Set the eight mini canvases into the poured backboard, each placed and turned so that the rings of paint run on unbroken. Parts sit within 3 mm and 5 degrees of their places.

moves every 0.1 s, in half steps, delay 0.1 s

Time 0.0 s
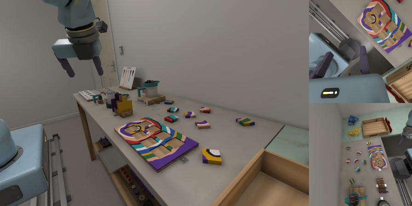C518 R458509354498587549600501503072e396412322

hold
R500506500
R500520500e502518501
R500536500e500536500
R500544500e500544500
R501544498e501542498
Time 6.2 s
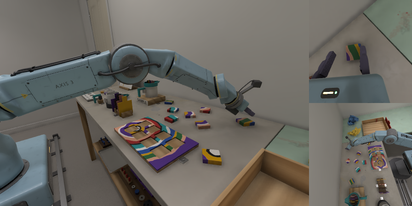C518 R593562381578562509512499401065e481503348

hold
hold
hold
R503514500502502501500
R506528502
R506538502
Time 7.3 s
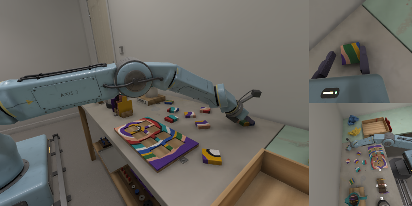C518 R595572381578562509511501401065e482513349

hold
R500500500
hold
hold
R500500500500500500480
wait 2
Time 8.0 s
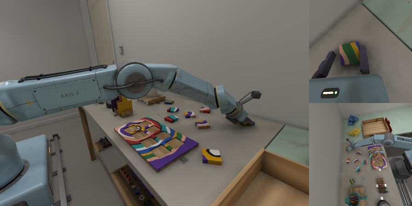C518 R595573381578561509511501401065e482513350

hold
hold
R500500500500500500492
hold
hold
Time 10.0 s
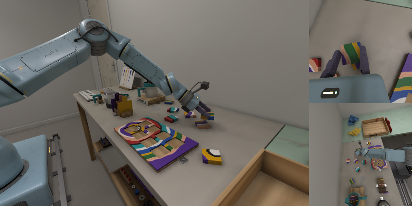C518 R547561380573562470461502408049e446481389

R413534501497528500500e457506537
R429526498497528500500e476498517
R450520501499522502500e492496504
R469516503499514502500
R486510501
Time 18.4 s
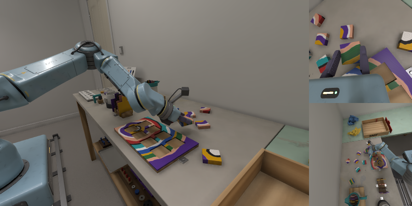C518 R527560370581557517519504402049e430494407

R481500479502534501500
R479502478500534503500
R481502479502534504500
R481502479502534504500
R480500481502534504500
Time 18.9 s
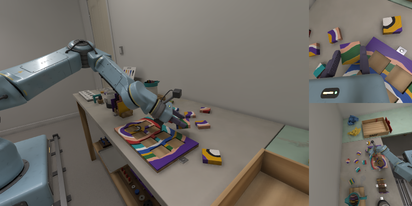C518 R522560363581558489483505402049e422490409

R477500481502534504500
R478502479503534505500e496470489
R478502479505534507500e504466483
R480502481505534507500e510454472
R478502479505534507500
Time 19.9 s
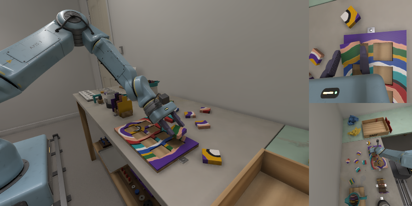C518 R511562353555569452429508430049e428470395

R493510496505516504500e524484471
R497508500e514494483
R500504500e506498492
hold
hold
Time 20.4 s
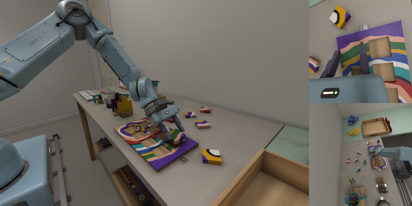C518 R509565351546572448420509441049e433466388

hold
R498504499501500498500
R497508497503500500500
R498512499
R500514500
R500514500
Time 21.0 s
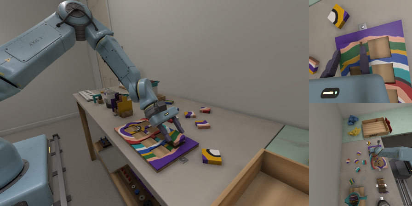C518 R509567351547572449420510441049e434467389

R500510500
R499506494
R498502493498500499500
R498502496492500501500
R500504500485500503500
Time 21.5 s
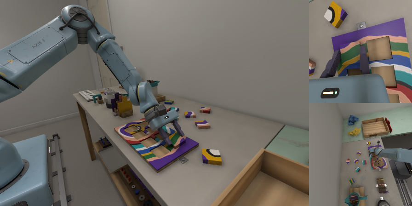C518 R509569350547572449420509440049e434470391

R500506500485500503500
R500506500486500501500
hold
hold
hold
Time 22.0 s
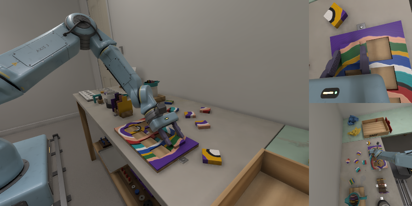C518 R509570350546566441420502440049e433474394

R501502498499500502510
R501502498499500502504
R500496500
R497482500
R503472503500496500500
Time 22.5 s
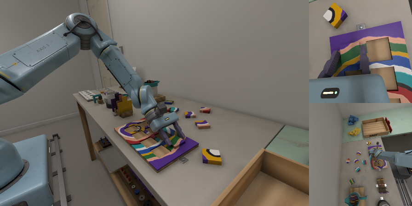C518 R509569350546566440420501440053e433473393

R515468510500486500500
R528470520500476500500
R537474528500470500500
R549482535500466500500
R553492539500464500500
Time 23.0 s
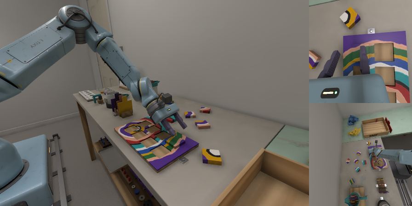C518 R514562354555566448431501428053e431469392

R555498543498462499500
R557500544500462497500
R555500543501464498500
R557500541500464500500
R555498543498464499500
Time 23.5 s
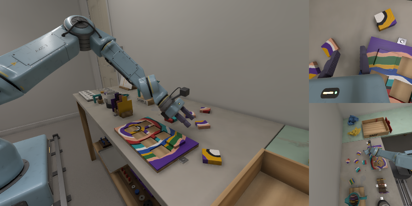C518 R529561366569566470460500408053e432476397

R554500545498462499500
R551500542500462497500
R546498535501464498500
R535500529501468498500
R524504518501474498500
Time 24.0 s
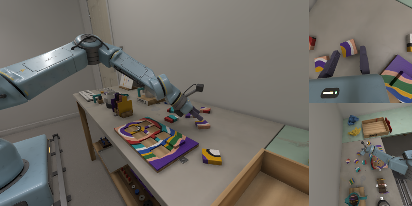C518 R543561379576565497497500400053e436491402

R514508511498482499500
R506506502
R502504501
hold
hold
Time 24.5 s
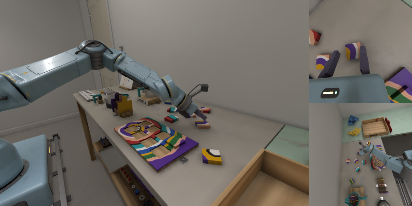C518 R546562381576565505508499400053e438494402

hold
R503514500503500500512
R507528501
R510534500
R509532502
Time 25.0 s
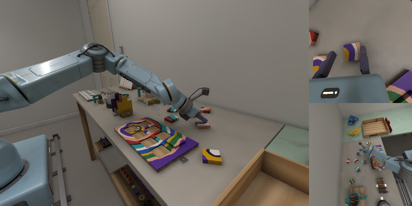C518 R547566381576565506507500400065e439497403

R506528502
R503520500
R501510498
R500506500
hold
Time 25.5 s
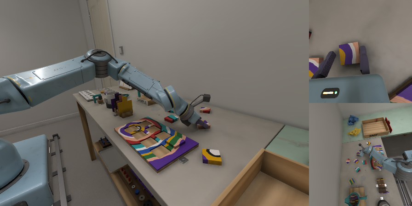C518 R548572381576565506507500400065e441503403

hold
hold
R500500500500500500480
hold
hold
hold
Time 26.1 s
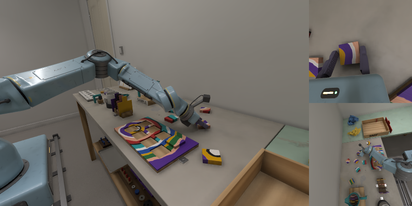C518 R548572381576565506507500400051e441503403

R500500500500500500492
hold
R500494500
R500482500500500500504
R497470500500496500500
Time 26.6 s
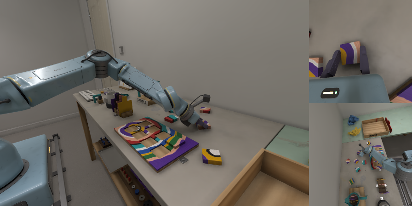C518 R548572381576564506508500400049e441503403

R492460504502486501500
R485456509502476501500
R477462512502468501500
R470476514502464501500
R466488516502464501500
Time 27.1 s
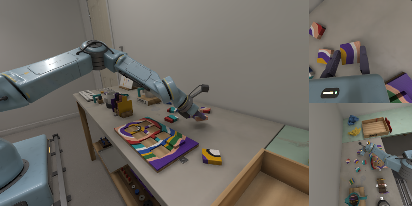C518 R544561383573565522527501404049e439492401

R465498518502464501500
R465502518500464503500
R463502516500462503500e510482485
R462500515500462503500e511482483
R462502515500462503500
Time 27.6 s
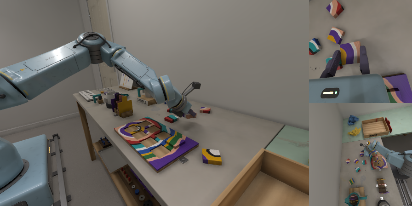C518 R535560387562566543556502417049e440488398

R463500516500462503500
R462502515500464503500
R462502515500464503500
R460502514500462503500
R460500514500462503500
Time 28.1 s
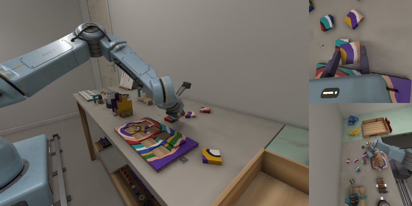C518 R524561391542567561581504441049e443481392

R460500514500462503500
R462500515499462502500e510488482
R461500512499464502500
R460500514497464503500
R461500512497462503500
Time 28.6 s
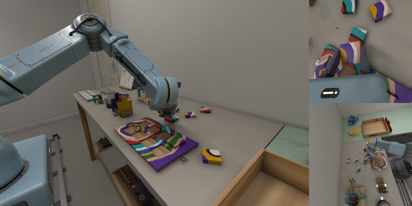C518 R513561394517568572596505473049e446476386

R461500512499462502500
R460500511499464502500
R460500511499464502500
R460502511499462502500
R461500509497462503500
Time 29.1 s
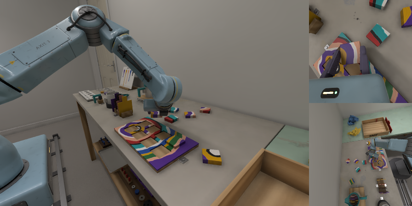C518 R501561398488569571599506511049e448472380

R461500509497464503500
R461500509499464502500
R462506508499462502500
R468518505497464500500e506514505
R475524505497468500500
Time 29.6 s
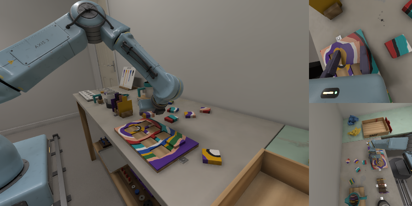C518 R490562400463570561589508545049e449472379

R482520506499474502500
R490514500500484500500
R496510499500492500500
hold
hold
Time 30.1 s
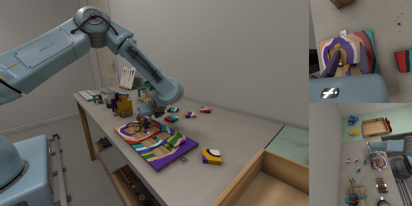C518 R487566400452570553580509560049e451475380

hold
R497508500
R496516499498498499500
R498518499
R500512500
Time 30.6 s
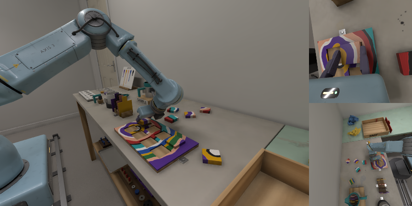C518 R486569400452571552579509560049e451476380

R502506504
R502502507503500500500
R499504504508500499500
R500504500513502497500
R500506500515500497500
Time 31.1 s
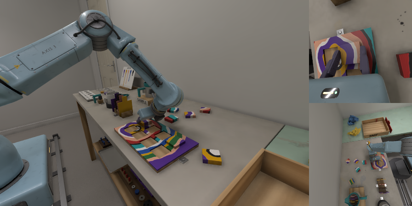C518 R486570401453568556580505560049e453477379

R500504500515500497500
R500504500
R498502499
hold
hold
R500502500500500500510
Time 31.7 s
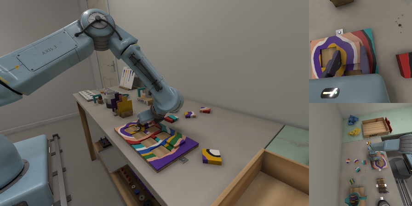C518 R486571400454565561580500560049e455477377

R500502500500500500504
R500496500
R500484500
R509472502500504500500
R523466506502514501500
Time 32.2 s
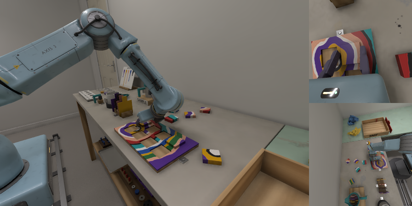C518 R486569400454565561580500560053e454476377

R547466513503524500500
R568470518503530500500
R586480524503534503500e512524507
R598492526503536503500e520540511
R605498530504536501500e522548511
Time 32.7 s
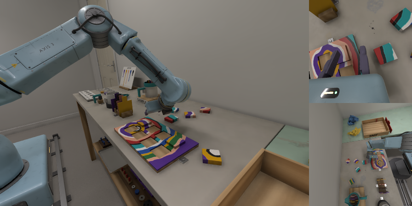C518 R504561406470563572593501538053e456479377

R606498528506536499500
R606500528506538499500
R609500525504538498500
R609500525503538500500
R609500525504538498500
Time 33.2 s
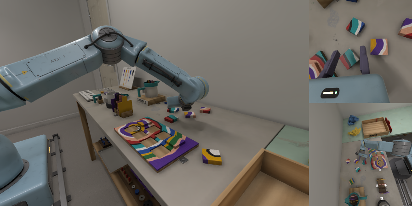C518 R530561413493560579600500508053e462490378

R609500525504536498500
R607498524504536498500
R602498522504538498500e524562486
R588500519504538498500e519554487
R568504515503534497500e514542493
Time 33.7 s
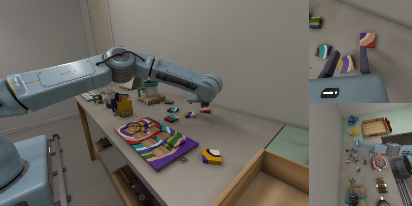C518 R558561420521558579597500475053e470507375

R549506509503528497500
R529508506503518497500
R516508500
R506506499
R500504500500502500500
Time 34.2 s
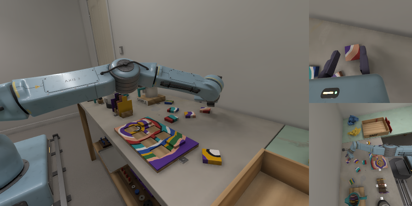C518 R570562423537556574589500455053e472515373

hold
hold
hold
R499514507500500500512
R497530513
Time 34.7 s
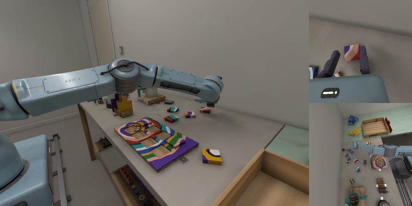C518 R570563423538556574589500455053e472515374

R497538513500498500500
R498536512
R499532507
R498522506
R499512502
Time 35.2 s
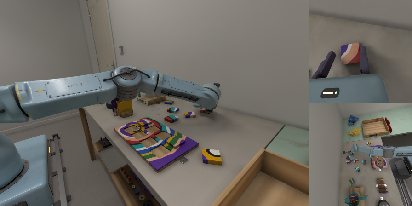C518 R569572426537556574589500455065e473521373

hold
R500502500
hold
hold
hold
R500500500499500502480
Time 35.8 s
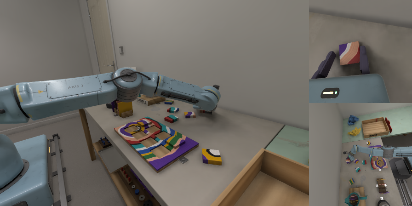C518 R569573427537556574589500455065e473522373

hold
R500500500500500500500
hold
R500500500500500500492
hold
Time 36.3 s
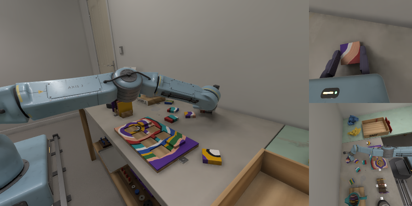C518 R569573427537556574589500455049e473522373

R500494500
R500482500500500500504
R493468496500494500500
R478456489499486502500
R458452481499478502500
